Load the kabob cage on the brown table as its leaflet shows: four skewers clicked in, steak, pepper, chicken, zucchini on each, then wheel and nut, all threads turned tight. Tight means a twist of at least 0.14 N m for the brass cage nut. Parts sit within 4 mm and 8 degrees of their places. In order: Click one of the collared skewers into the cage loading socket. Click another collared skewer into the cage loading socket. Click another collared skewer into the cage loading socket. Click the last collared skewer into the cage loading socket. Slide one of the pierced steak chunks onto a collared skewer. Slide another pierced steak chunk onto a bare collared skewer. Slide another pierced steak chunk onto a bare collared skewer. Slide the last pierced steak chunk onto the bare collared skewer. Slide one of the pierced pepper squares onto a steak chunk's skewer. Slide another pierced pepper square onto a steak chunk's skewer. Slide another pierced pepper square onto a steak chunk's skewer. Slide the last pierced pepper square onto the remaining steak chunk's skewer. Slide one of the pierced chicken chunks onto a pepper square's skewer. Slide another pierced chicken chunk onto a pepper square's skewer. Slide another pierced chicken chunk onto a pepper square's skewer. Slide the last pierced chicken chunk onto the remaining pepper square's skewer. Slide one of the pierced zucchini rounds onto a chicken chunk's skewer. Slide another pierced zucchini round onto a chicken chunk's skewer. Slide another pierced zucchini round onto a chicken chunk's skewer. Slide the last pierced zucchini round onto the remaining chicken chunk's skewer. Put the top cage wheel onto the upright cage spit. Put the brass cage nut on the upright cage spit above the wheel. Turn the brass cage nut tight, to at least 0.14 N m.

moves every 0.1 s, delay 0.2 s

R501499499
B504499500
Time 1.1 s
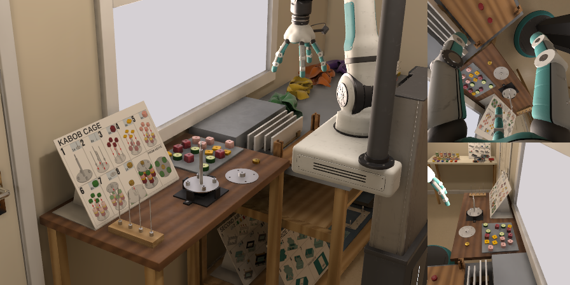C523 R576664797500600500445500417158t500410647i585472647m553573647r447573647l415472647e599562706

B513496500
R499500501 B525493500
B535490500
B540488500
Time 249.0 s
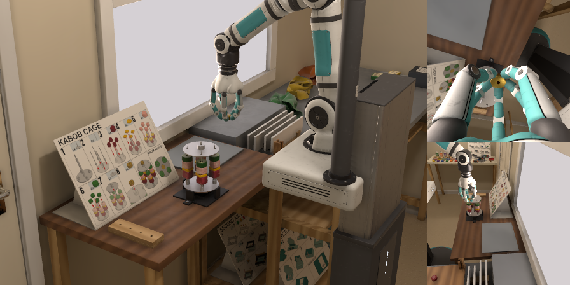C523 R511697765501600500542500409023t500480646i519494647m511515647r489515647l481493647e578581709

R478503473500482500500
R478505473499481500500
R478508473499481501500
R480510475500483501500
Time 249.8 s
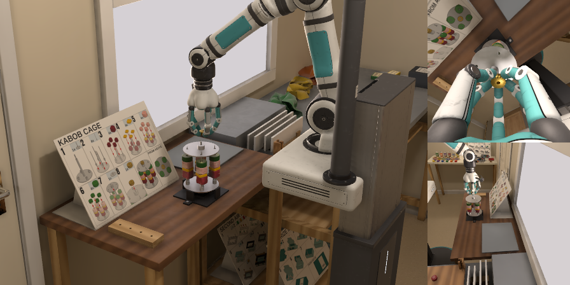C523 R493704743501600501581500442023t500480646i519494646m511515647r488515647l481493647e569583709

hold
hold
hold
R501499501
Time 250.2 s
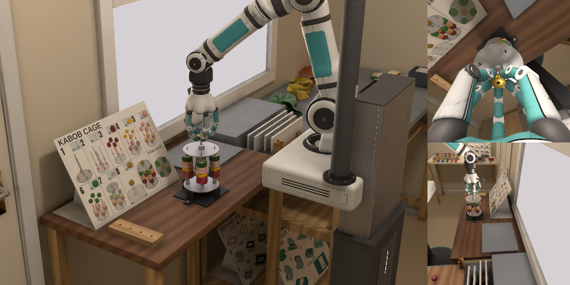C523 R492705742500600500582500443023t500480646i519494646m511515647r488515647l481493647e568583709

R502499502i491502496m494492495l509505495
hold
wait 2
R501502500
R501506500
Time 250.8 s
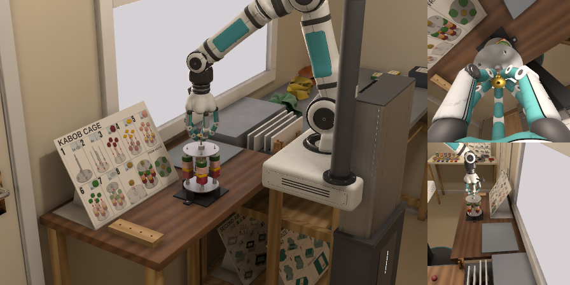C523 R492705742500600500582500443023t500480646i519494647m511515647r488515647l481494647e568583710

R501507500
R502505500
hold
hold
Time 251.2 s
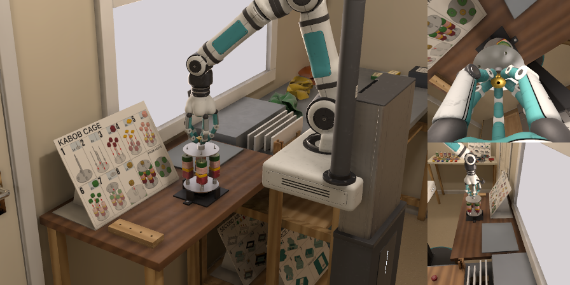C523 R492708742500600500582500443023t500480646i519494647m511515647r488515647l481494647e567583710

hold
R501502501
R501504501
R502503500
R502500500
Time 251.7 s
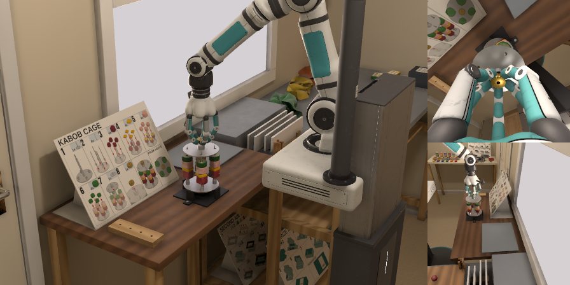C523 R492709742500600500582500443023t500480646i519494647m511515647r488515647l481494647e566584711

hold
hold
R502500500500521500500t500508496i489503494m493490493r506490494l512504494
R502500500500543500500i488503494r507489494
R502500501500551500500m492490493l513504493
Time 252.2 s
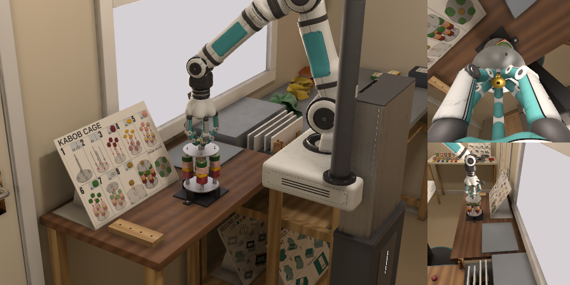C523 R492709742500600500580500440023t500480646i518494647m511515647r489515647l481494647e566584711

R502500501500552500500
R502500501500552500500r506489494
R502499501500551500500
R502499501500551500500
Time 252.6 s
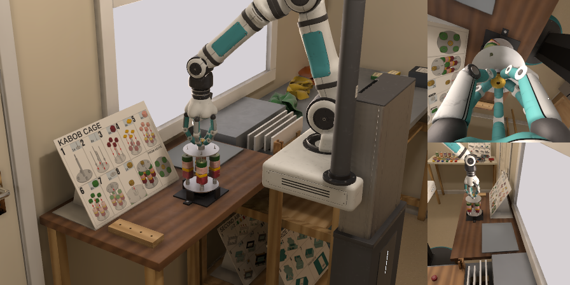C523 R492709742500600500516500401022t500480646i518494646m511514646r489515647l481494646e566584711

R502500501500552500500
R502500501500552500500
R502499501500551500500
R502499501500551500500
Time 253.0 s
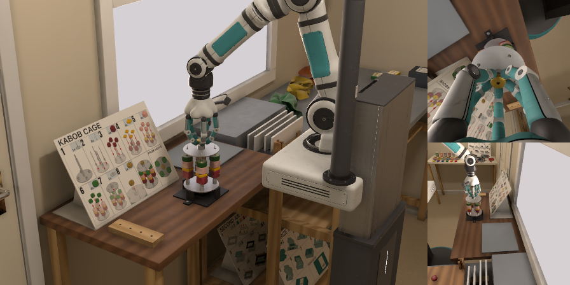C523 R492709742500600500441500419022t500480646i518494646m511514646r489515647l481494646e566583711

R502500501500552500500
R503499500500552500500
R503499500500551500500
R502500501500551500500
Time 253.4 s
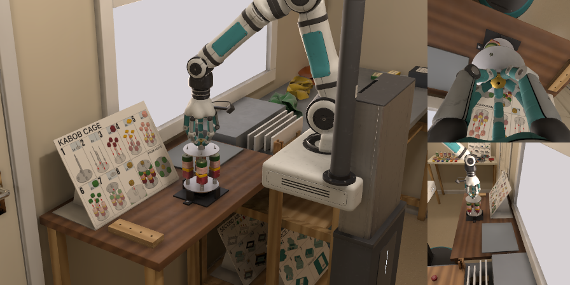C523 R492709742500600500401500484022t500480646i518494646m511515646r489515647l481494646e566583710

R502499501499551500500
R503499500499552500500
R503499500500552500500
R502499500500551500500
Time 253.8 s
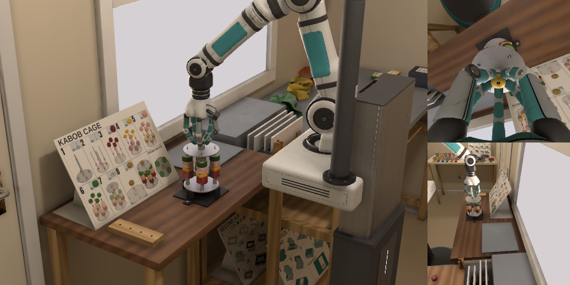C523 R492709742500600500419500558022t500480646i518494646m511515646r489515647l481494646e566584711

R502499500500551500500
R502499500500552500500
R502499500500552500500
R502499500500551500500
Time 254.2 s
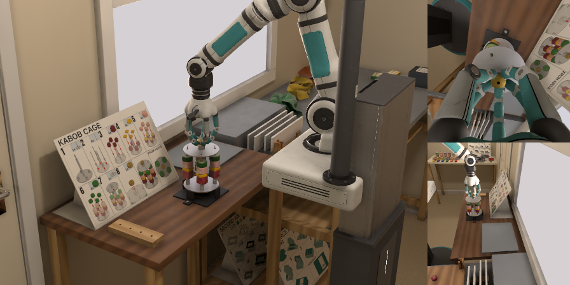C523 R492709742500600500483500599022t500480646i518494647m511514646r489515647l481494646e566584711

R502499500500551500500
R502499500500552500500
R502499500500552500500t500508496i488504494m492491494r505488493
R502499500500551500500
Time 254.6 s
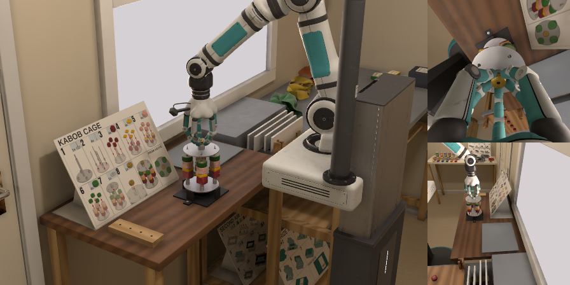C523 R492709742500600500558500582022t500480646i518494647m511514646r489515647l481494646e566584711

R502499500500551500500
R502499500500552501500
R502499500500548501500
R502499500500530500500
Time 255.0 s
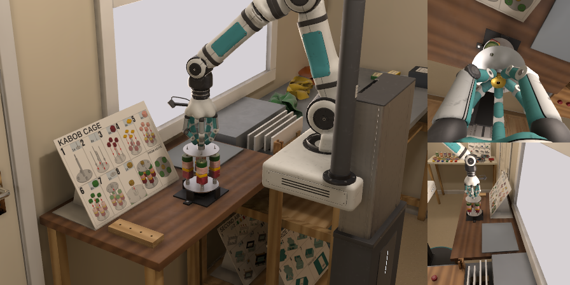C523 R492709742501600500599500517022t500480646i518494647m511514646r489515646l481493646e566584711

hold
hold
R501499500500500500500
hold
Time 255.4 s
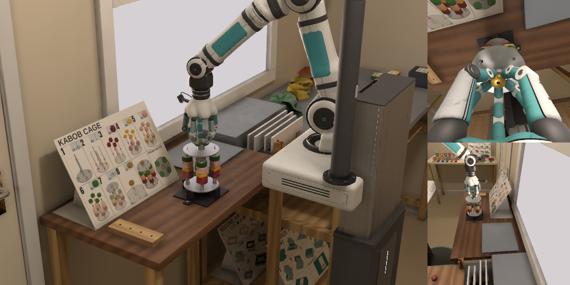C523 R492709742500600500598500480022t500480646i519494647m511514646r489515646l481493646e566584711

hold
R502499500500499500500t500507497i491502496m494493496r504492496l509504496
R502499500500498500500t500502499i497501499m498498499r502497499l503501499
R502499500500497500500t500499500i501500500m501500500r500501500l499500500
R502499500500494500500
R502499500500477500500m500501499r499501499
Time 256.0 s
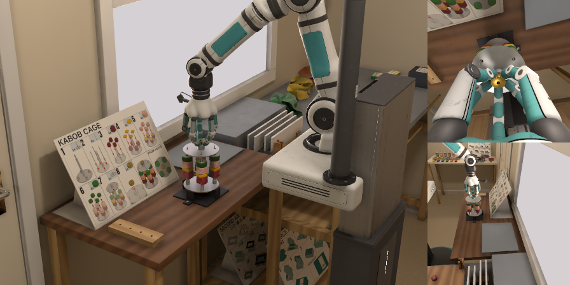C523 R492709742500600500598500482023t500479646i519494647m511515647r488515647l481493647e566584711

R501500501500458500500t500499499i500500499m500501499l499500499
R501500501500450500500t500498500i502499500m502502500r498502500l498499500
R502499500500449500500t500498500i502498500
R502499500499449500500t500499500i501499500m501501500
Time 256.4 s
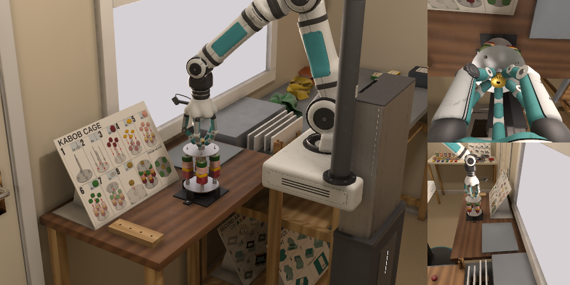C523 R492709742501600500597499526027t500477646i521494647m512517646r487516646l479493646e565584711

R501499500499449500500i501499500m501502500r499502500l499500500
R501499501500449501500i501500500m501502500
R502499501500449501500
R502499500500449500500t500500501r500501500l499500500
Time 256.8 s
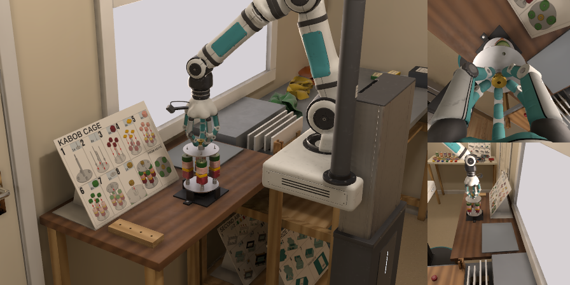C523 R492709742500600500551500586031t500476646i522493647m514518646r486518646l478492647e566584711

R501499500500449500500
R501499501500449500500
R501499501500449500500
R502499500500449500500
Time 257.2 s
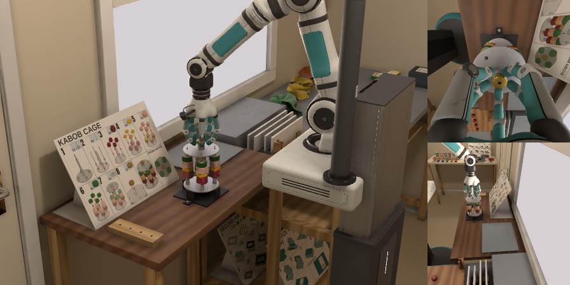C523 R492709742500600500475500597032t500476647i523493647m514519647r486519646l477492647e566583711

R502499500500449500500
R501499500500449500500
R501499501500449500500
R501499501500449500500
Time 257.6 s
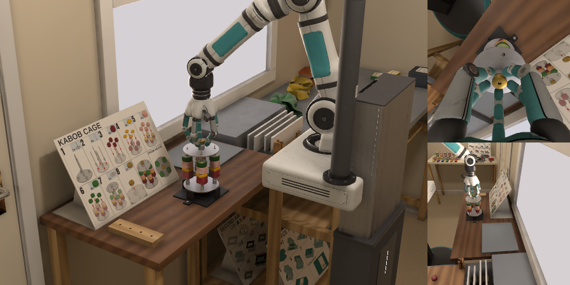C523 R492709742500600500414500552032t500476647i523493647m514519647r486519646l477492647e566583710

R502499500500449500500
R502500500500449500500
R502499500500449500500
R501499501500449500500
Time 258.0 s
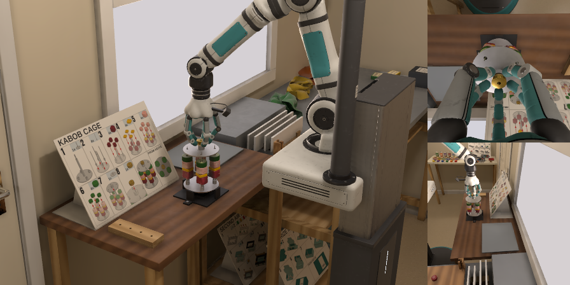C523 R492709742500600500403500477032t500476647i523493647m514519647r486519646l477492647e566583711

R501499501500449500500
R502499500500449500500
R502499500500449500500
R501499500500449500500
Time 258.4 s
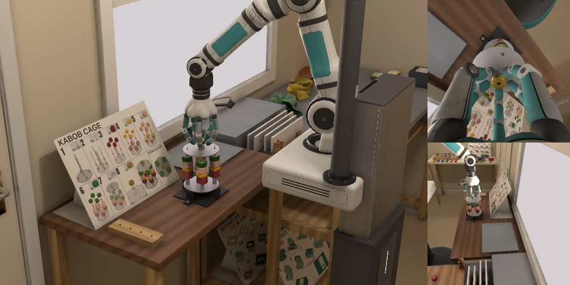C523 R492709742500600500447500415032t500476647i523493647m514519647r486519646l477492647e566584711

R501500500500449500500
R502500500500449500500
R502499501500449500500
R502499501500449500500
